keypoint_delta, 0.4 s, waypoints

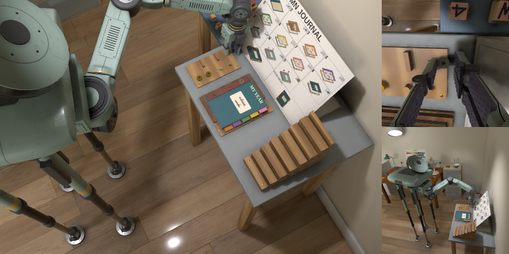R 103 1392 860, -8 100 -4, 89 9 46, 27. Base. Camera 2198, -3 93 37, 100 3 0

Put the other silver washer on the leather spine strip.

R506508505486494493477500488 B500500500
